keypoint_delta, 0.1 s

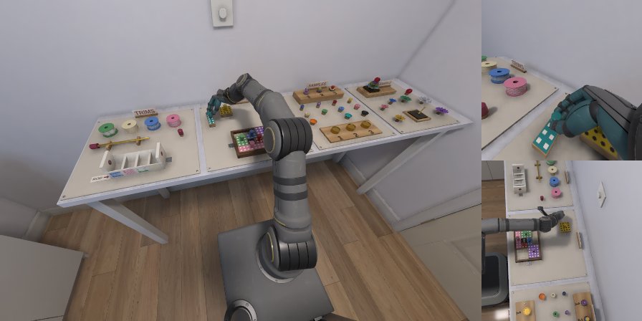R -133 432 601, -53 81 -26, -44 0 90, 11, tips 13 27 104, 18 51 105, 3 50 105. Camera 475, 0 79 61, 100 0 0

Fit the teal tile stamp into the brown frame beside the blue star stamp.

R509481487487501525501501506t501512497i499491497m500498499
